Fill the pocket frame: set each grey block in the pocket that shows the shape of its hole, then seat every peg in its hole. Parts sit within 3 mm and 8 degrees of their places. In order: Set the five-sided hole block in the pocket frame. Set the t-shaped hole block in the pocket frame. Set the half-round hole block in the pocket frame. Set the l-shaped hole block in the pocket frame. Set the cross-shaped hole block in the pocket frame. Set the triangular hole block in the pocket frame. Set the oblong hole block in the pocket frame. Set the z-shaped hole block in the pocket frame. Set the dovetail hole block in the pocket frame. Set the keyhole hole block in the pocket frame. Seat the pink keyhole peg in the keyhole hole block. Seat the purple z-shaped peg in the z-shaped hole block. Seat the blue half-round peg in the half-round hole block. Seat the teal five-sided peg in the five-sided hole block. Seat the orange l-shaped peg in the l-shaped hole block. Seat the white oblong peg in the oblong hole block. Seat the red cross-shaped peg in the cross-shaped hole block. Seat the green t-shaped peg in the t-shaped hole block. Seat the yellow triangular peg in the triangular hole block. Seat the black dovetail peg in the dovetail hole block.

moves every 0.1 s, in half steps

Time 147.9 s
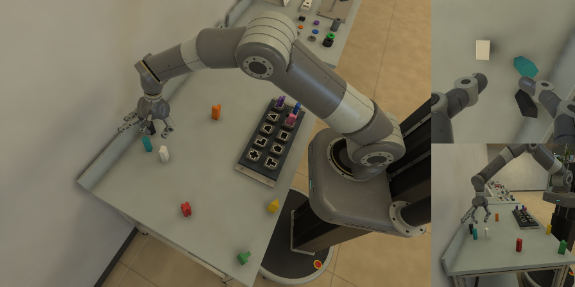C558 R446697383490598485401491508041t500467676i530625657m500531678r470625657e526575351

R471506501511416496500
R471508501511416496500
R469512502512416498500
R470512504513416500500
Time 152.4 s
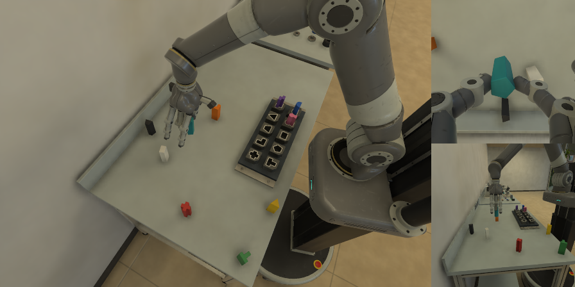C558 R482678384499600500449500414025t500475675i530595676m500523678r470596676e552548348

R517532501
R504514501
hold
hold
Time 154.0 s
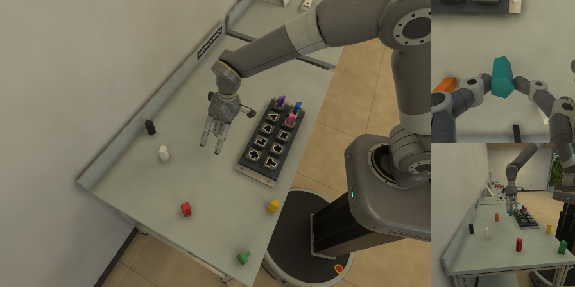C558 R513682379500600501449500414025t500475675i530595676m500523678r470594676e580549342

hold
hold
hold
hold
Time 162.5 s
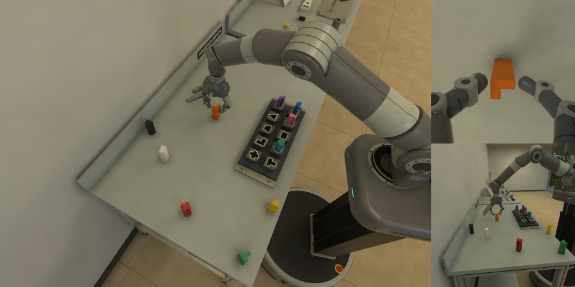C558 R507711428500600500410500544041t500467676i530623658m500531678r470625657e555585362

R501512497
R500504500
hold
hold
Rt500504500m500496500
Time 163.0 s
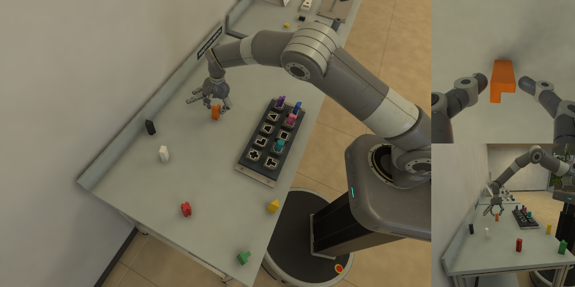C558 R507712428500600500410500544041t500467676i530623658m500531678r470625657e555586363

Rt500511500m500488500
Rt500504499i500501499m500495499r500499501
Rt500502500m500498500r500500499
Rt500503499m500495498r500499500
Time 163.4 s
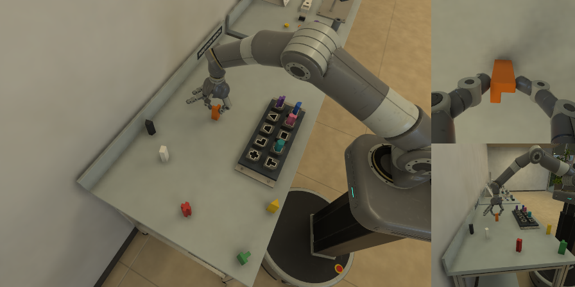C558 R507712428500600500410500544031t500472676i530623659m500526678r470624658e555586363

Rt500509498i500498501m500486496r500495504
Rt500514496i500495504m500479493r500494505
Rt500515495i500492506m500479492r500492506
R501490497i500493505m500479492r500492506
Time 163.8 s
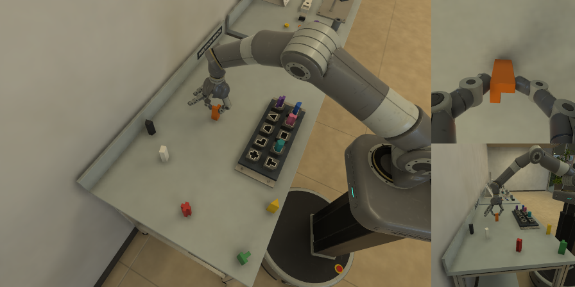C558 R507712428500600500410500544026t500474675i530612667m500523677r470617663e555586363

R511448490i500495503r500492506
R525404479i500499501r500492505
R549390457500502500500r500492505e543406446
R570404439i500503498r500492505
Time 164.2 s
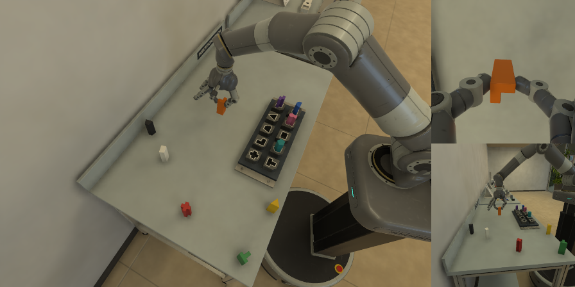C558 R515692422499600501411499545026t500474675i530607671m500523677r470607669e561571355

R580444429499502498500r500493504
R584480428r500493504
R584500428499502496500i500501499r500493504
R584502428r500494503
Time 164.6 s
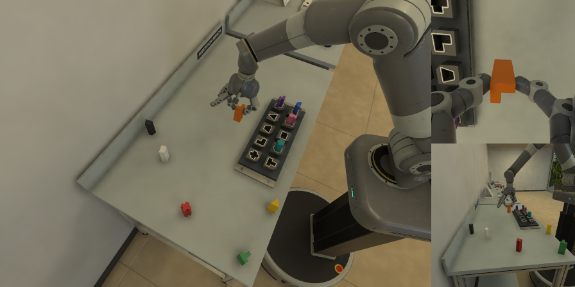C558 R533688406499600501411499546026t500474675i530605672m500523677r470599674e574555345

R583500426497502499500r500494503
R582498429497504499500
R577500435
R567506442
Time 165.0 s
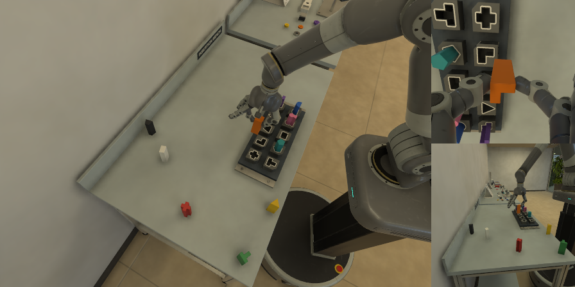C558 R550688391499600501412499548026t500474675i530603674m500523677r470595676e586545338

R548534459e501496489
R528560476e468518506
R511546490499502496500e472518511
R504514499
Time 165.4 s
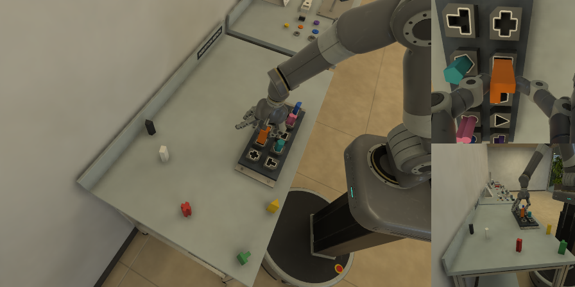C558 R556697386500600500412500548026t500474675i530603674m500523677r470595676e584546338

hold
hold
hold
hold
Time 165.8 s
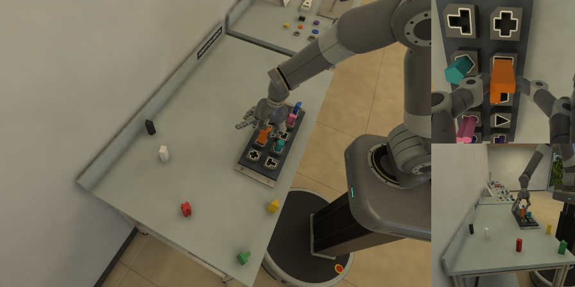C558 R556696386500600500412500548026t500474675i530603674m500523677r470595676e584546338

R500500500
hold
R498500501
hold
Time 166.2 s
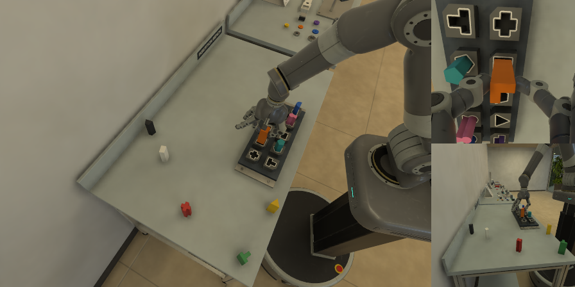C558 R556696386500600500412500548026t500474675i530603674m500523677r470595676e584546338

hold
hold
R500504500503498501500
R502506499504498501500
R502508499
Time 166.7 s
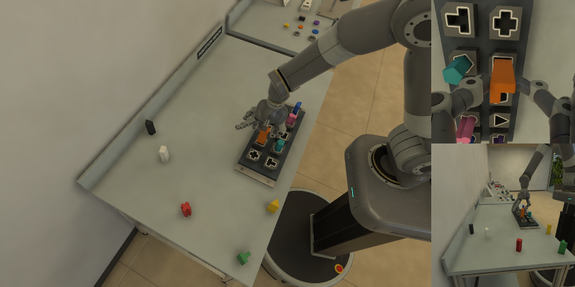C558 R556697386500600502412499548026t500474675i530603674m500523677r470595676e584546338

R500510500
R500512500
R500512500
R500510500
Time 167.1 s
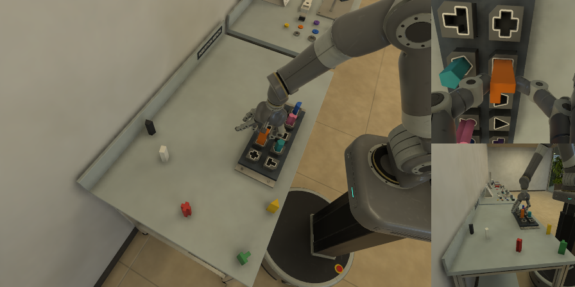C558 R556700386500600502412499548026t500474675i530603674m500523677r470595676e582547339

R500510500
R500510500
R502510499
R500510500
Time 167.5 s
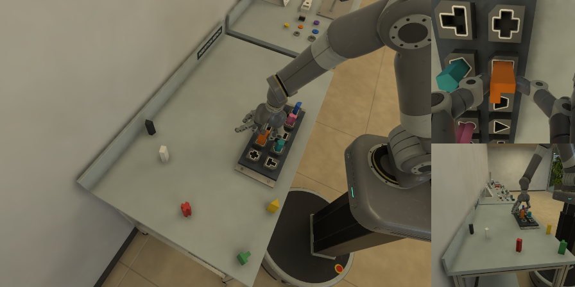C558 R556702386500600502412499548026t500474675i530603674m500523677r470595676e581548340

R500512500
R500512500
R500510500
R500510500
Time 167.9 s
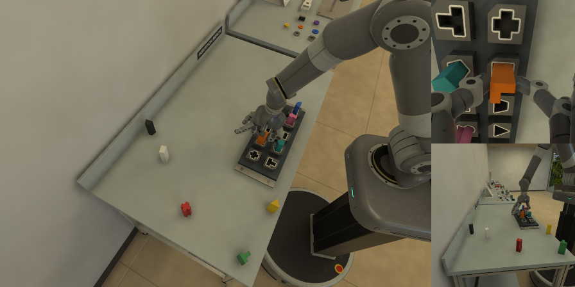C558 R556705386500600502412499548026t500474675i530603674m500523677r470595676e579550342

R500510500
R500510500
R500508500
hold
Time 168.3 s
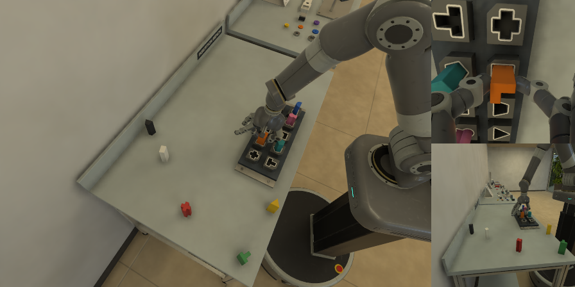C558 R556707386500600502412499548026t500474675i530603674m500523677r470595676e578551343

hold
R500502500t500510497i500504498m500485495
R500500500t500503499i500501499m500495499
Rt500499500i500499500m500501500
R500498500t500498500i500499501m500502500
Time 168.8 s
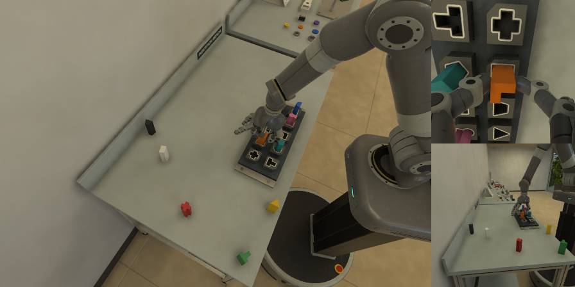C558 R556707386500600502412499548028t500473675i530603673m500525678r470595676e578551343

R500496500t500497500m500503500
R500494500t500497500m500503500
R500490500t500497500i500502499r500504498
R500484500i500509494m500502500r500514493
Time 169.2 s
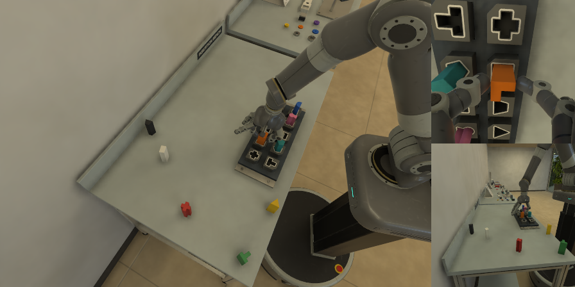C558 R556705386500600502412499548035t500470675i530604673m500528678r470595676e579550342

R500478500t500498500i500510493r500517491
R497470499500498500500i500515489m500501500r500516490
R484460497i500511491m500501500r500516489
R463458495500496500500i500509493r500513490
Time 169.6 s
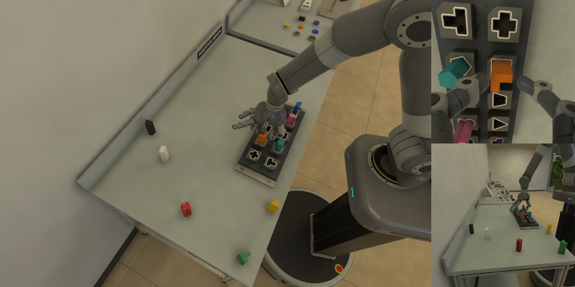C558 R554698386500600502412499547038t500468675i530615665m500529678r470614665e583547338

R427474490500494500500i500505496r500510492
R397492488499490498500i500505496
R377502486499488498500i500505496r500505496e442540477
R374502482500488500500i500505495e441544480
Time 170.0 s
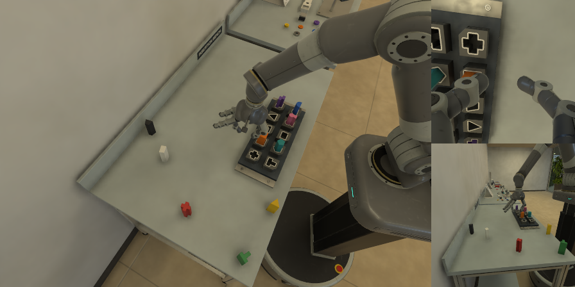C558 R533695383500600502409500541038t500468675i530620661m500530678r470621660e576551333

R376500482498488501500e447544486
R377500484499490503500i500504496r500501499
R375504484499490503500
R375504484499488503500i500505496
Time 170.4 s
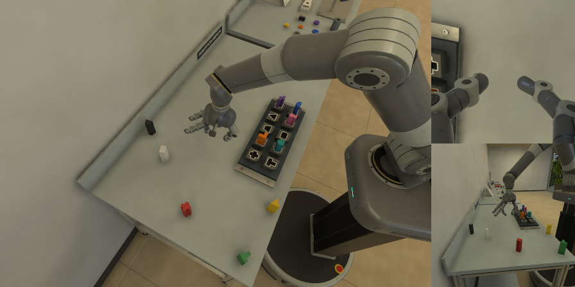C558 R506695380501600501406500533038t500468675i530620661m500530678r470625657e563562331

R375510484499488503500i500505496
R375514486501488502500i500505496
R379518485501488502500i500502498
R386518485499490503500
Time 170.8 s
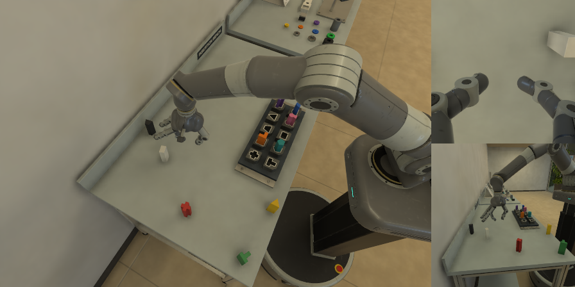C558 R478698376501600501403501524038t500468675i530624657m500530678r470625657e551579332

R398516489499490503500
R408514490499490503500
R426510493499494504500
R448506496499496504500
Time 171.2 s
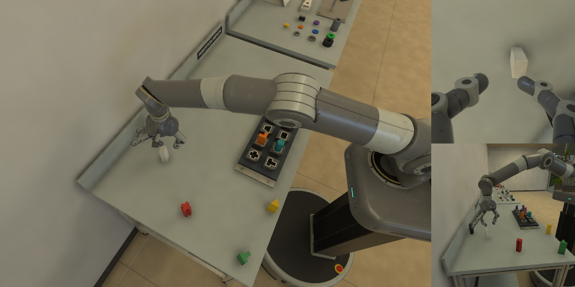C558 R458701373501600500402501517038t500468675i530625657m500530678r470625657e543599337

R470502499
hold
hold
hold
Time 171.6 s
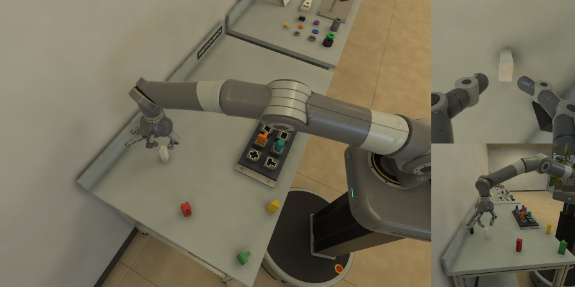C558 R454702373500600500401500517038t500468675i530625657m500530678r470625657e542603338

R500500500
hold
R498508501t500501500i500499501m500498500
R496520499502504499500t500505499i500496503m500491498r500497503
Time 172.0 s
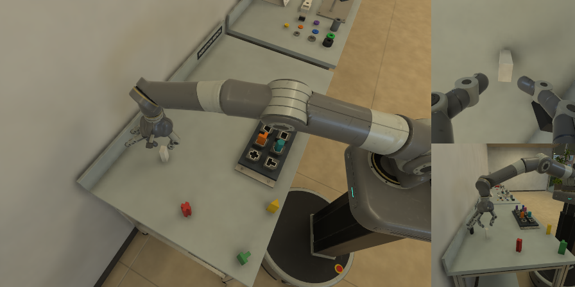C558 R454702373500600500401500517038t500468675i530625657m500529678r470625657e542603339

R494532500502506499500t500501500i500499500m500497500r500499500
R496538499t500507498i500496503m500490497r500497503
R498536501t500501500i500502498m500499500r500501499
R500528500t500500501i500502498m500503501r500505496
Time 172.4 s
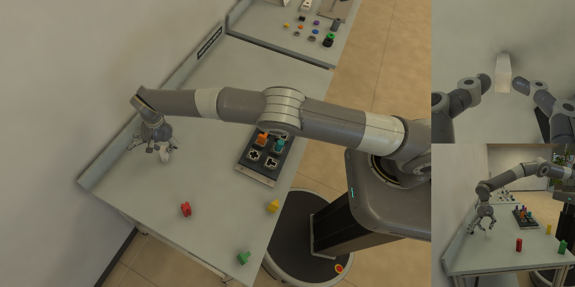C558 R453710373500600501402500519025t500473674i530622659m500521676r470621660e540610339

R500516500i500503498r500504496
R500506500r500502498
hold
hold
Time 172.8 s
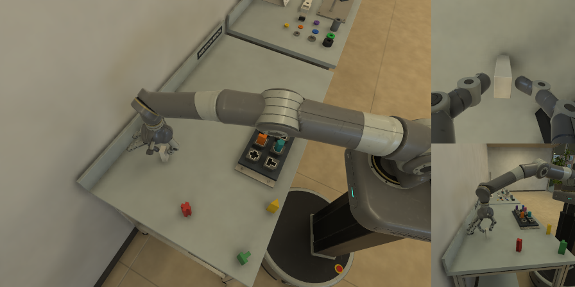C558 R453712373500600501402500519033t500471676i530625657m500527678r470625657e540611339

hold
hold
R502500499
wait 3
Rt500509500m500492500
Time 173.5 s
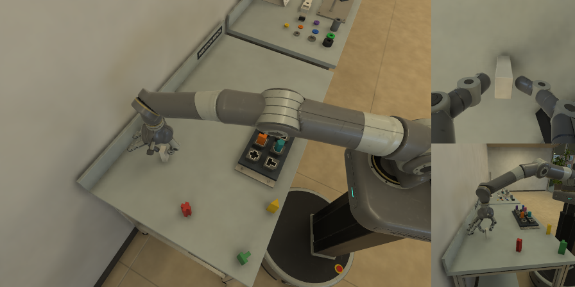C558 R453712373500600500402500519033t500471676i530625657m500527678r470625657e540610339

Rt500512500m500489500
Rt500509500m500492500
Rt500505498i500498501m500494498r500498502
Rt500507496i500495504m500487494r500494506
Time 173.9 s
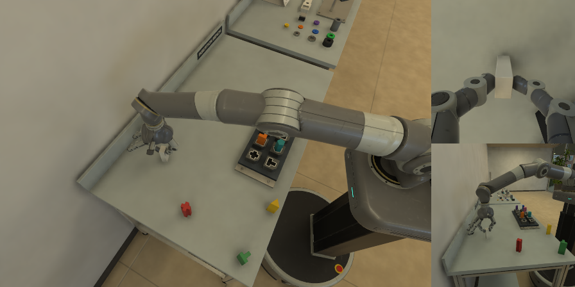C558 R453712373500600501402500519019t500479676i530624657m500520679r470625657e540610339

Rt500512494i500493506m500479490r500493506
R500496500t500513495i500492506r500492507
R500490500t500513495i500492506m500480492r500491507
R509480501500502500500i500492506r500493505
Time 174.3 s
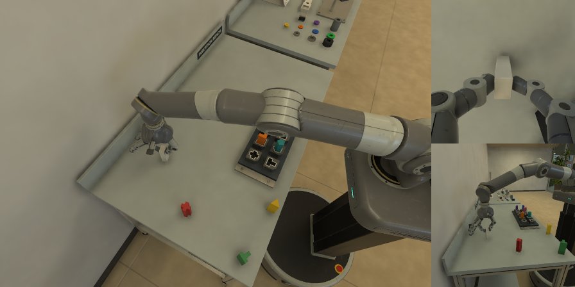C558 R453711373500600500402500519016t500479675i530615664m500519677r470615665e540610339

R527466504i500492505r500494504
R549460507500502500500i500492505r500496503
R571462512500504500500i500492505r500495503
R585464516499506498500i500492505
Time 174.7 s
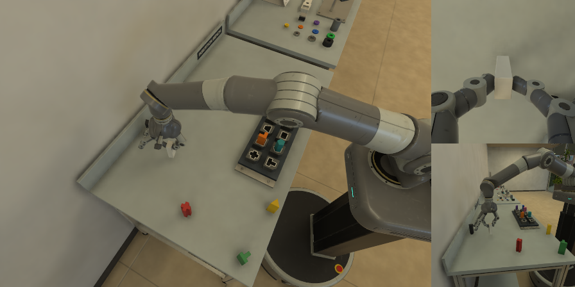C558 R463704374499600500402499521016t500479675i530606670m500519677r470609670e545593336

R599462518499508498500i500492505r500498501
R614460519499508498500i500492504r500498501
R623456521499508498500r500497502
R626454524501508497500
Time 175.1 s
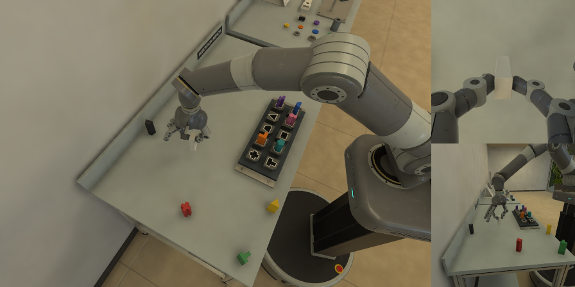C558 R487695379499600500404499527016t500479675i530597675m500519677r470605672e557571334

R626454524501508497500i500497501r500497501
R626454524499508496500r500499500
R626458524499508496500
R626462526499508498500r500497501
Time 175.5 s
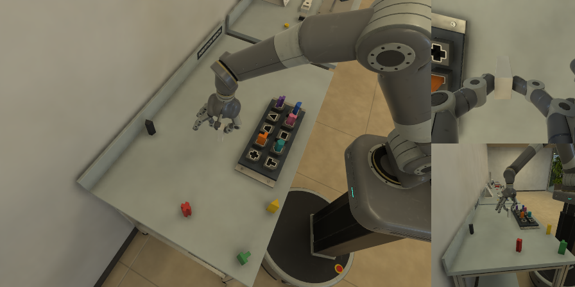C558 R515685383499600500406499533016t500479675i530594676m500519677r470602673e574553335

R628472523499510498500
R628482523501510496500r500496502
R626490526501508496500r500495502
R624496526499508496500
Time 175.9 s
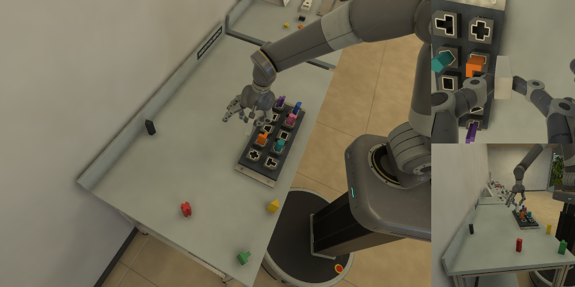C558 R543681388499600501408499539016t500479675i530594676m500519677r470598675e591542337

R626498526499508498500
R626500524499508498500
R619522522499508498500
R606556520501508497500
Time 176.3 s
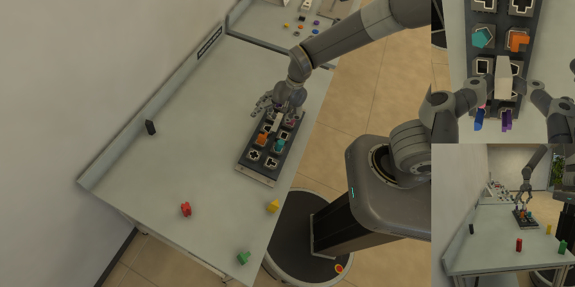C558 R571683393499600500410499544016t500479675i530594676m500519677r470595676e604537340

R579572516501506496500
R550566511
R527544504500502500500
R511516501
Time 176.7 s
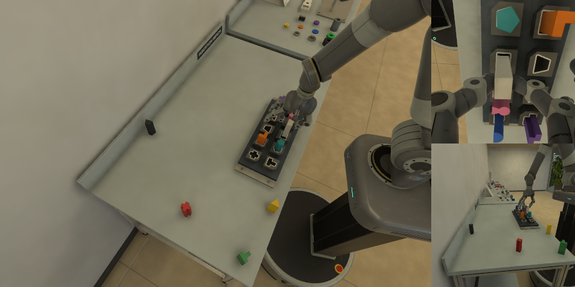C558 R583696395500600500412500547016t500479675i530594676m500519677r470595676e598541350

hold
hold
hold
hold
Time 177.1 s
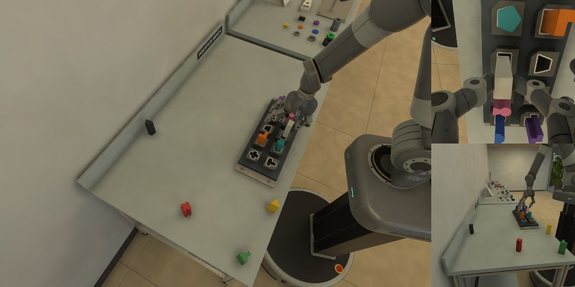C558 R584697396500600500412500547016t500479675i530594676m500519677r470595676e598541350

R500500500
R498504501503500501500
R497508503
R499510503
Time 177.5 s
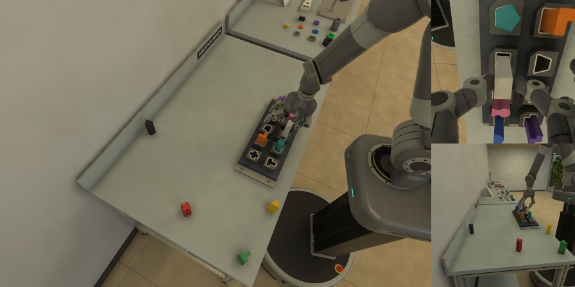C558 R583698396499600501412499547016t500479675i530594676m500519677r470595676e598541350

R500510500
R500510500
R500510500e490506508
R500512500e490506508
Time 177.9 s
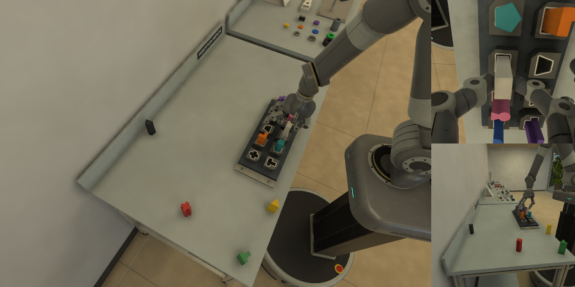C558 R583700396499600501412499547016t500479675i530594676m500519677r470595676e596543352

R500512500e492506509
R502510499e495506510
R500510500e495506510
R500510500e495506510
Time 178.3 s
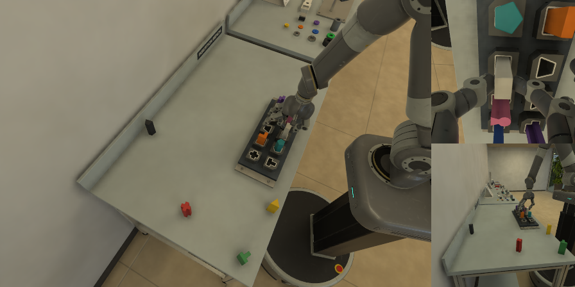C558 R583703396500600501412499547016t500479675i530594676m500519677r470595676e594544354

R500510500e497506509
R500510500e497506509
R500510500e495506510
R500512500e495506510
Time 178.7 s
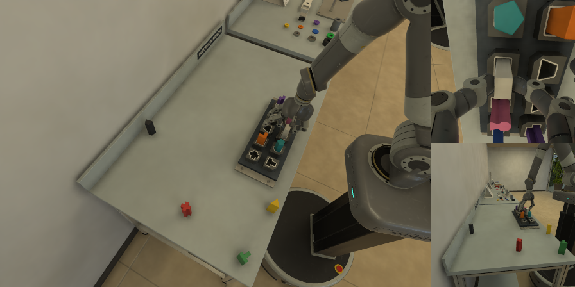C558 R583705396499600501412499547016t500479675i530594676m500519677r470595676e593545357

R500512500e497506511
R500510500e497506511
R500508500e497504509
Re499502504
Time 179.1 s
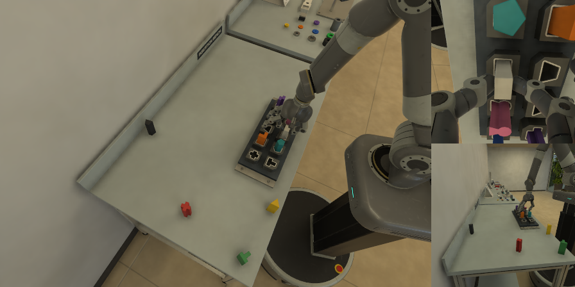C558 R583707396499600501412499547016t500479675i530594676m500519677r470595676e592547359

R500500500
hold
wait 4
R500498500t500510497m500484494
Rt500504499m500494498
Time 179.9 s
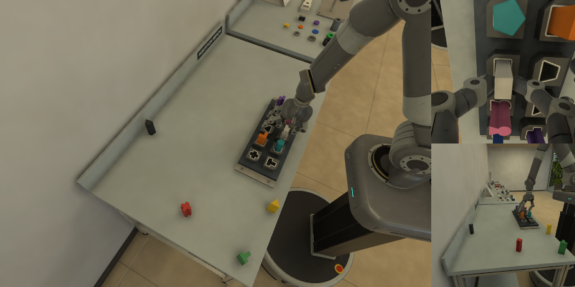C558 R583707396499600501412499547017t500479675i530594676m500519677r470595676e592546359

R502498499t500499500m500501500
R502498499t500498500m500502500
R500496500t500497500m500503500
R500494500t500496500m500503500
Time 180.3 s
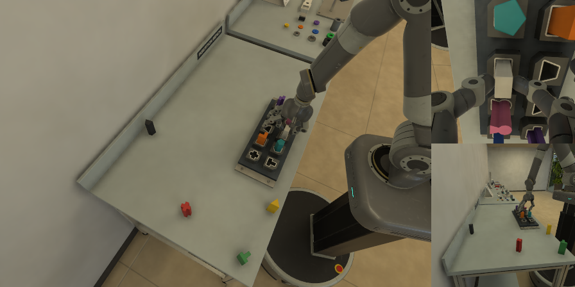C558 R583706396499600501412499547022t500476675i530594676m500522677r470595676e593546358

R500490500t500495500i500514493m500505500r500514493
R500484500i500517491r500517491
R500476500t500497500i500517490r500517490
R497470497t500498500i500516489r500516489
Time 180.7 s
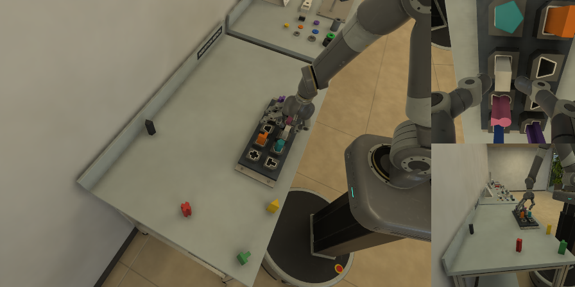C558 R583702396499600501412499547031t500472675i530611668m500526678r470611667e594544355

R486466488i500514490r500514489
R471468476500498500500i500511492r500511492
R441480456500496500500i500506495r500506495
R418492436500494500500
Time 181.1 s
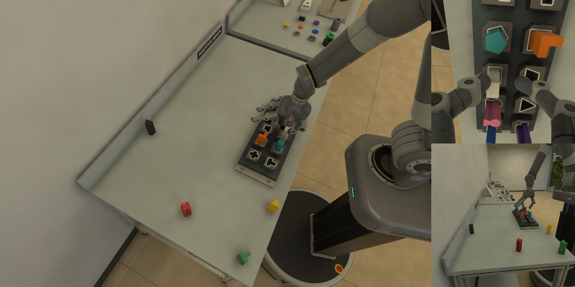C558 R574696389499600501411498546032t500471675i530623658m500526678r470624658e596541346

R404500426499494498500
R400500421497494499500i500502498
R400500421498494501500
R401500423501494502500i500503497
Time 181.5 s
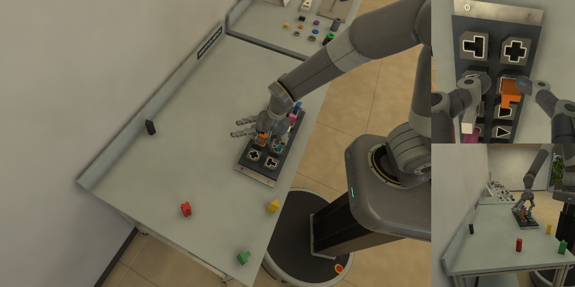C558 R552696371500600501409499541032t500471675i530622659m500526678r470624657e589543334

R400498421501494502500
R400498419498494501500
R401500423498494501500
R401500423498494501500e463526451
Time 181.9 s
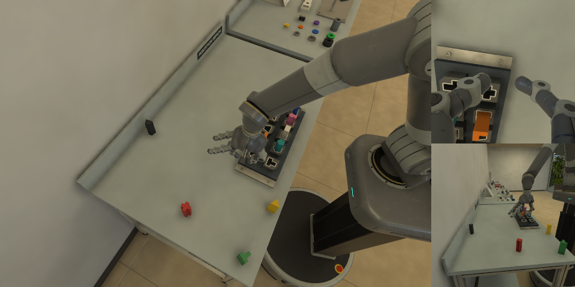C558 R530696354500600501407500537032t500471675i530622659m500526678r470624657e581547323

R401500423499492503500e463530451
R400504421499492503500
R400508421498494501500
R401510423498494501500
